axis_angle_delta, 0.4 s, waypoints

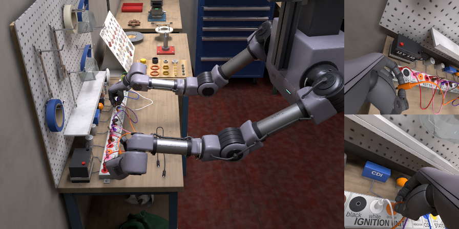R 670 -461 67, 7 0 -100, 85 -53 6, 0, tips 16 39 124, 21 56 126, 5 47 123, -11 41 62, -27 38 56. L 674 -1 120, -29 -86 -42, -86 5 51, 1, tips 15 -34 108, 22 -56 109, 5 -45 63, -12 -43 56, -28 -40 51. Base. Camera 682 1027 1000, -16 -81 -56, -98 19 0

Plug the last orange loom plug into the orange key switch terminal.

right position: -0.7 0.5 -1.9; rotation: 0.69 0.72 0.05 0.4; gripper: 0.0; thumb: 0.0 0.8 -0.2; index: -0.1 -0.5 -0.2; middle: 0.0 0.0 0.0; ring: 0.0 0.0 0.0; little: 0.0 0.0 0.0
left position: -0.1 0.1 0.0; gripper: 0.0; thumb: 0.2 -0.6 -0.3; index: 0.0 0.5 -0.3; middle: 0.0 0.1 0.1; ring: 0.0 0.0 0.0; little: 0.0 0.0 0.0
base: 0.0 0.0 0.0
